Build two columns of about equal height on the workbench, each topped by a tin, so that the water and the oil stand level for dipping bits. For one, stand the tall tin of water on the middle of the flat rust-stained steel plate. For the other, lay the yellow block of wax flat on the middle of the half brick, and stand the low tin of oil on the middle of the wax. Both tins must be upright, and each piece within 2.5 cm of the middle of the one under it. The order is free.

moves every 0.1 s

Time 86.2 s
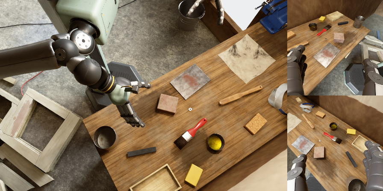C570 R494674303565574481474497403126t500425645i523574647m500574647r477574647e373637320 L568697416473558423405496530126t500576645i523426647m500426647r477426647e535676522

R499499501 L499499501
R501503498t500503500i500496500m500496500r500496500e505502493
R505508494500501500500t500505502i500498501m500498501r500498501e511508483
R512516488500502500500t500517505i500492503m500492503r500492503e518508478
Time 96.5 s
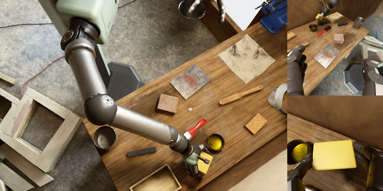C570 R563754255558575468451500413085t500445645i523547647m500548647r477578645e460656294 L568692416473558423405496530126t500576645i523426647m500426647r477426647e535673522

R499478502e504481501 L498480502e501480498
R499477501e504480501 L498479502e501479498
R499478501e504481501 L499479501e501479498
R499481501e505483501 L499482501e501480498
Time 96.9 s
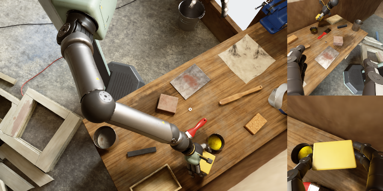C570 R564745255558575468451500413085t500445645i523547647m500547647r477578645e461647294 L568683416473558423405496530126t500576645i523426647m500426647r477426647e535664522

R499489501e506489501 L499490501e501487498
hold
L499499501
hold
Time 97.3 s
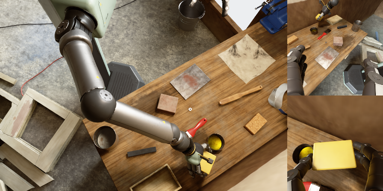C570 R564744255558575468451500413085t500445645i523547647m500547647r477578645e461644294 L568682416473558423405496530126t500576645i523426647m500426647r477426647e535661522

hold
hold
R494498508
R490499517
R486500528500498499500
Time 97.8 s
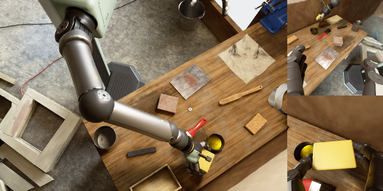C570 R562744258558575468451500413085t500445645i523547647m500547647r477578645e460643293 L568682416473558423405496530126t500576645i523426647m500426647r477426647e535661522

R481502538500497500500
R476503544500496500500
R475503549500495500500
R474504550500495500500e486499496
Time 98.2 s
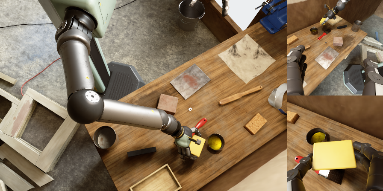C570 R553746276560575471456500410085t500445645i523547647m500547647r477578645e452640291 L568682416473558423405496531126t500576645i523426647m500426647r477426647e535661522

R474504550500495500500
R474504549500495500500
R474504550500495500500
R474504549500495500500
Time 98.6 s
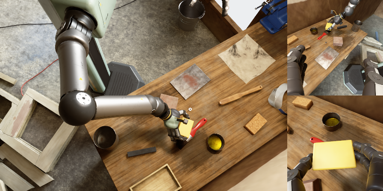C570 R542748298562574475463500407085t500445645i523547647m500547647r477578645e448640290 L568682416473558423405496531126t500576645i523426647m500426647r477426647e535661522

R474504550500494500500
R475504549500495500500
R475505548501496500500
R475506547501496500500
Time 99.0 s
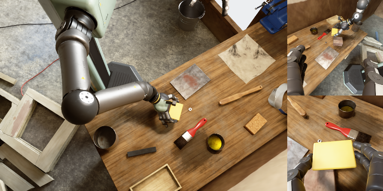C570 R532750319564575480470500405085t500445645i523547647m500547647r477578645e450640291 L568682416473558423405496531126t500576645i523426647m500426647r477426647e535661522

R478508542500496500500
R484514528
R493518513
R497516504
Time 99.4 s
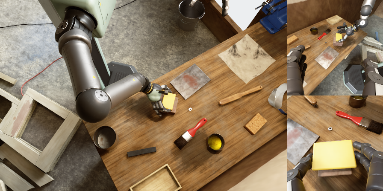C570 R526757332564575482473500404085t500445645i523547647m500547647r477578645e459644293 L568682416473558423405496530126t500576645i523426647m500426647r477426647e535661522

R499510501
R499504500
hold
hold
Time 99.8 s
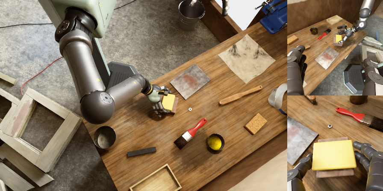C570 R526760332564575482473500404085t500445645i523547647m500547647r477578645e460646293 L568682416473558423405496530126t500576645i523426647m500426647r477426647e535661522

hold
Rt500518500i500488500m500488500
Rt500514502i500491501m500491501r500499501
Rt500502504i500504503m500502503r500498501
Rt500489503i500513502m500518502r500497502
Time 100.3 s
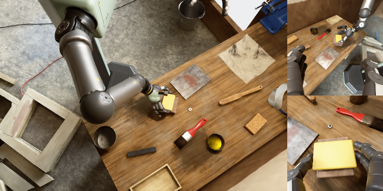C570 R526760332564575482473500404086t500445646i523549648m500549648r477578645e460646293 L568682416473558423405496530126t500576645i523426647m500426647r477426647e535661522

Rt500479499i500524499m500522499r500496501
Rm500517498
R499500500i500513497m500511497
Rt500494498
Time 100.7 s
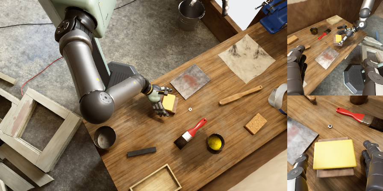C570 R526760332564575482473500404126t500426646i523572647m500570647r477573646e460646293 L568682416473558423405496530126t500576645i523426647m500426647r477426647e535661522

Rt500498499
Ri500501500
R498495500i500501500m500501500e500498500 L498495501e501495498
R498488500e500491500 L499488501e501489498
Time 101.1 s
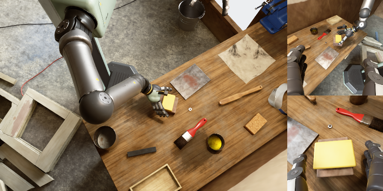C570 R526758332564575482473500404126t500425645i523574646m500574646r477574646e460646292 L568680416473558423405496530126t500576645i523426647m500426647r477426647e535660522

R499481501e501483500 L499481501e501482498
R499476501e502477501 L498476501e501477498
R499471501e500473501 L498471501e501474497
R499474500e501475501 L498474501e501476497
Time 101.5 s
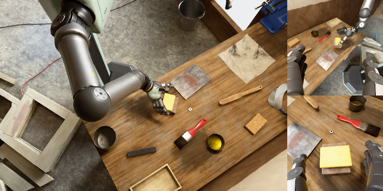C570 R526747332564575482473500404126t500425645i523574646m500574646r477574646e459636292 L568669416473558423405496530126t500576645i523426647m500426647r477426647e535651522

R499478500e502478501 L498478500e501478497
R499479500e503479501 L499479500e501479498
R499478500e503479501 L499478500e501479498
R499477500e502478501 L499477501e501477498
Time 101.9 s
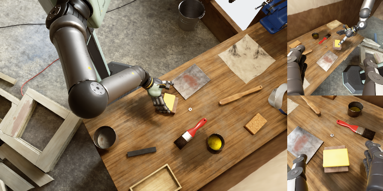C570 R526738332564575482473500404126t500425645i523574646m500574646r477574646e459627292 L568660416473558423405496530126t500576645i523426647m500426647r477426647e535641522

R499480501e503480501 L498480501e501479498
R499480501e503480501 L498480501e501480498
R499482500e504482501 L498483501e501481499
R499489500e504488501 L499489501e501486499
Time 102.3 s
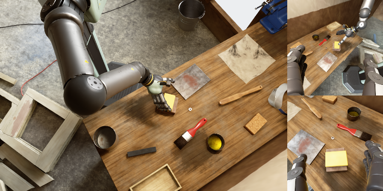C570 R526730332564575482473500404126t500425645i523574646m500574646r477574646e459618292 L568653416473558423405496530126t500576645i523426647m500426647r477426647e535633522

hold
hold
R493499496500501500500
R486500490500502500500
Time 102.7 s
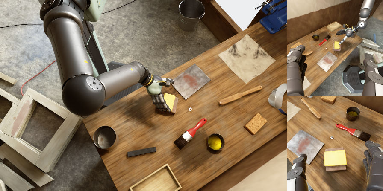C570 R524730331564575482472500404126t500425645i523574646m500574646r477574646e459617292 L568653416473558423405496530126t500576645i523426647m500426647r477426647e535631522

R477502482500505500500
R469503475500507500500
R463504472500510499500
R459504471500512499500
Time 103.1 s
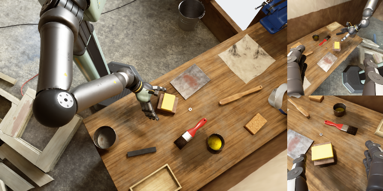C570 R510732319561575474461500408126t500425645i523574646m500574646r477574646e440622286 L568652416473558423405496530126t500576645i523426647m500426647r477426647e535631522

R457505472500513500500e453509494
R457506473500513500500e475495499
R457506473500514501500
R455506474500516501500
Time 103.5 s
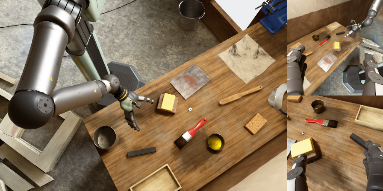C570 R492735307554575463443501418126t500425645i523574646m500574646r477574646e427621285 L568652416473558423405496530126t500576645i523426647m500426647r477426647e535631522

R455505475499517500500
R454506476499516500500
R453506477500515500500
R453506478500515500500
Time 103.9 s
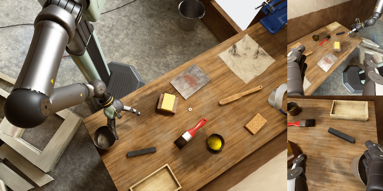C570 R472737296544575452426501433126t500425645i523574646m500574646r477574646e425620285 L568652416473558423405496531126t500576645i523426647m500426647r477426647e535631522

R454505479499514500500
R454505480499514500500
R457505483499512500500
R462505486499509500500
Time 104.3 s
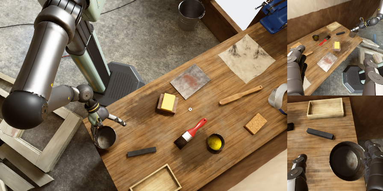C570 R453740288535575444415501448126t500425645i523574646m500574646r477574646e422622285 L568652416473558423405496530126t500576645i523426647m500426647r477426647e535631522

R471503491500506501500
R480501495500504501500
R490500498
hold
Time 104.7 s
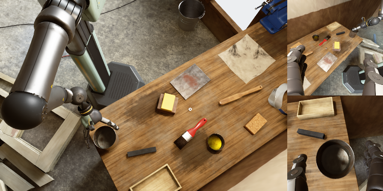C570 R446741285531576443412500452126t500425645i523574646m500574646r477574646e422623285 L568652416473558423405496530126t500576645i523426647m500426647r477426647e535631522

hold
hold
hold
R500505502t500501500i500498500m500498500r500498500
R500513502t500503501i500498501m500498501r500498501
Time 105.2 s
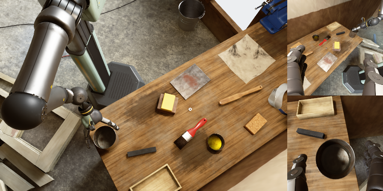C570 R446743285531576442412500452126t500425645i523573647m500573647r477572647e421624285 L568652416473558423405496530126t500576645i523426647m500426647r477426647e535631522

R501522502t500510503i500495502m500495502r500494502
R501527501t500501500i500499500m500499500r500499500
R501527501t500505502i500496501m500496501r500497501
R500523502t500497498i500501499m500501499r500501499
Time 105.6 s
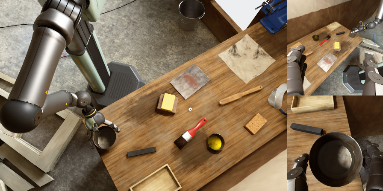C570 R447754285531575442412500452122t500430647i523570648m500570648r477569648e413635285 L568652416473558423405496530126t500576645i523426647m500426647r477426647e535631522

R500517502t500501498i500498499m500498499r500498499
R499511502i500497499m500498499r500497499
R499505502t500502499m500496500r500496500
Rt500503500i500496500m500496500r500496500
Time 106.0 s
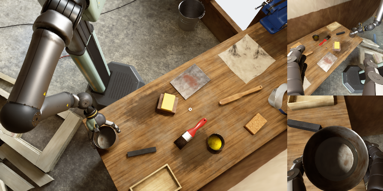C570 R447758285531575442412500452118t500431645i523566647m500567647r477566647e409641286 L568652416473558423405496530126t500576645i523426647m500426647r477426647e535631522

Rt500504500i500495500m500496500r500496500
Rm500496500r500496500
Rt500503500i500496500m500496500r500496500
Rt500503500i500496500m500501500r500496500
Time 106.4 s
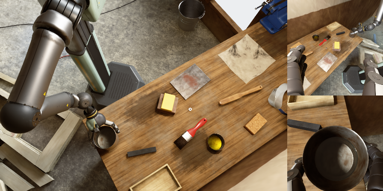C570 R447758285531576442412500452110t500435645i523561647m500563647r477561647e409641285 L568652416473558423405496530126t500576645i523426647m500426647r477426647e535631522

Ri500496500r500496500
Rt500503500i500496500r500501500
Rt500501500i500499500m500499500r500499500
Rt500512502i500494501m500493501r500493501
Rt500524502i500487502m500487502r500487502
Rt500531500i500483501m500484502r500483501
Rt500529500
R499498501t500530500i500482501m500483502r500482501
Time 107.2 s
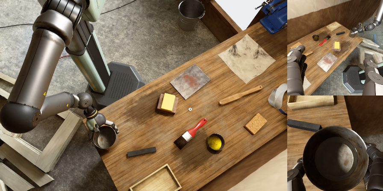C570 R447758285531576442412500452105t500440646i523558647m500562647r477559647e409641285 L568652416473558423405496530126t500576645i523426647m500426647r477426647e535631522

R499493501
R499487501
R500478501
R499472502
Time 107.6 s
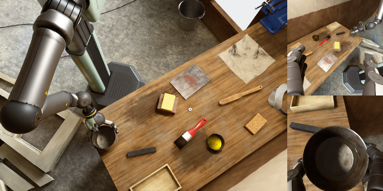C570 R447753285531576443412500452105t500440646i523558647m500562647r477559647e412636285 L568652416473558423405496530126t500576645i523426647m500426647r477426647e535631522

R499476502
R499483502
R498491502
hold
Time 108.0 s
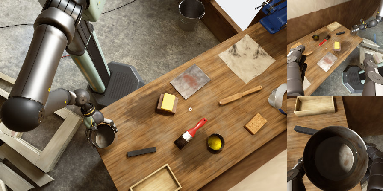C570 R447747285531576443412500452105t500440646i523558647m500562647r477559647e417629284 L568652416473558423405496530126t500576645i523426647m500426647r477426647e535631522

hold
hold
hold
hold
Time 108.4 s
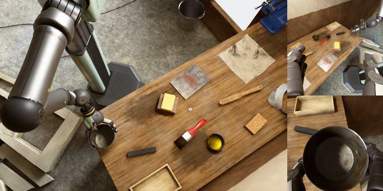C570 R447747285531576443412500452105t500440646i523558647m500562647r477559647e417629284 L568652416473558423405496530126t500576645i523426647m500426647r477426647e535631522

hold
R499497503
hold
hold
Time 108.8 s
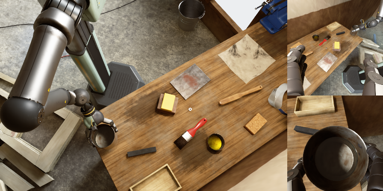C570 R447747286531576443412500452105t500440646i523558647m500562647r477559647e417629284 L568652416473558423405496530126t500576645i523426647m500426647r477426647e535631522

hold
R505494504499499499500e506499499
R512489507e509495499
R520484510500497500500e510486501
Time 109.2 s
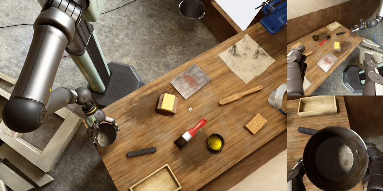C570 R451745287532575443413500451105t500440646i523558647m500562647r477559647e418629284 L568652416473558423405496530126t500576645i523426647m500426647r477426647e535631522

R528480513500496500500e512481502
R535479518500494500500e514483503
R542479523500492500500
R546483526500491500500
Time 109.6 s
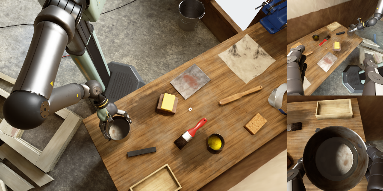C570 R468737294537575446418500443105t500440646i523558647m500562647r477559647e423622285 L568652416473558423405496530126t500576645i523426647m500426647r477426647e535631522

R545486526500491499500e512488502
R538489524500491499500e514492502
R529492521500492500500e506501501
R527493520500492500500
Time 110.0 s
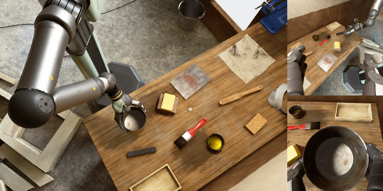C570 R485734304544575451426500433105t500440646i523558647m500562647r477559647e427620285 L568652416473558423405496530126t500576645i523426647m500426647r477426647e535631522

R519494515500494500500
R510496509500497500500
R508497508500497500500
R508497508500497500500
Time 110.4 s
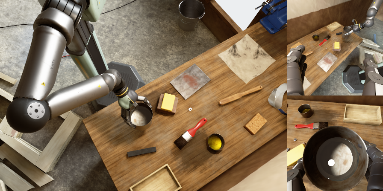C570 R492733308547575454430500429105t500440646i523558647m500562647r477559647e420630284 L568652416473558423405496530126t500576645i523426647m500426647r477426647e535631522

R508497507500498500500e469546503
R508496507500498500500e455568509
R507496506500498500500e454577518
R507496507500497499500e474561520
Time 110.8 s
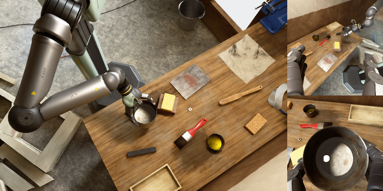C570 R496732310548576456432500427105t500440646i523558647m500562647r477559647e404655288 L568652416473558423405496531126t500576645i523426647m500426647r477426647e535631522

R508497508499497500500e493547514
R516497513499496500500e508553516
R524496518500495499500e521559521
R526496521500493499500e532556523
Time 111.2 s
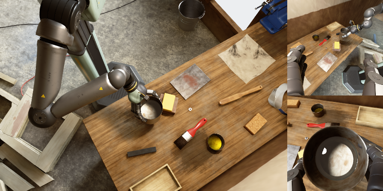C570 R504732316551575459437501422105t500440646i523558647m500562647r477559647e406677296 L568652416473558423405496530126t500576645i523426647m500426647r477426647e535631522

R526496521500493500500e541536511
R524497521500494500500e546504494
R522496520499494500500e547484485
R522497519499494500500e545482486
